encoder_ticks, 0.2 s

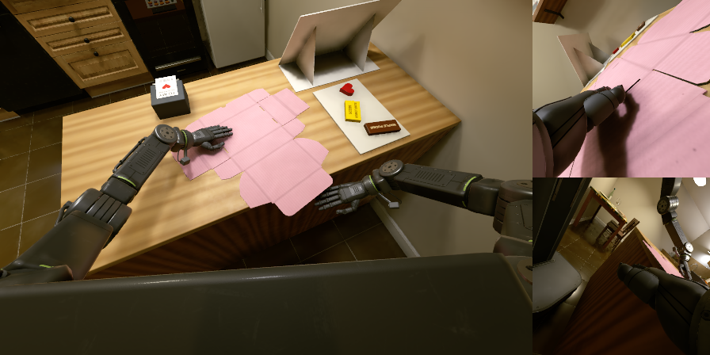R joints 44 57 -93 73 141 -52 -122, 368 -272 764, -3 20 -98, -12 97 20, 38, tips 45 74 63, 23 121 81, 4 129 86, -14 122 82, -32 103 72. L joints 38 24 -42 50 92 -44 -70, 605 157 809, 13 -19 -97, -55 80 -23, 40, tips 44 -74 62, 23 -122 80, 4 -131 83, -15 -123 81, -33 -104 71. Torso joints 812. Base. Head -4 61. Camera 118 -5 1463, 47 -3 -88, -6 -100 0
2551,2693,994,2875,3654,1460,663,38,45,74,63,23,121,81,4,129,86,-14,122,82,-32,103,72,2483,2323,1565,2622,3093,1548,1251,40,44,-74,62,23,-122,80,4,-131,83,-15,-123,81,-33,-104,71,812,0,0,2048,2006,2747

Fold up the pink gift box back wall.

2547,2679,997,2899,3642,1495,691,39,45,74,62,23,121,81,4,131,84,-14,122,82,-33,104,71,2486,2313,1565,2600,3092,1549,1239,39,45,-74,62,23,-120,82,3,-132,80,-15,-122,82,-33,-105,69,812,0,0,2048,2008,2746
